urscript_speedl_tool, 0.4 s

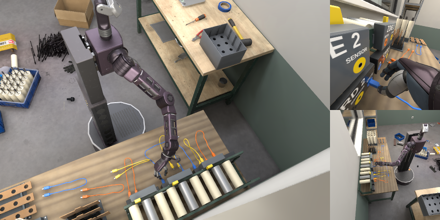R 95 1387 336, 24 86 -45, -89 1 -45, 20, tips 10 23 104, 21 55 106, 4 56 105, -8 35 48, -19 35 44. Base. Camera 2232, 7 87 49, 100 -8 0

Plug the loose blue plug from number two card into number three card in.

speedl(in_tool([-0.062, -0.007, -0.171, 0.34, 0.01, -0.59]), a=5)
rq_move(189)
set_thumb([0.000, 0.000, 0.000])
set_index([0.000, 0.000, 0.000])
set_middle([0.003, 0.003, 0.000])
set_ring([0.000, -0.001, 0.010])
set_little([0.001, -0.001, 0.006])
set_base([0.000, 0.001, 0.000])
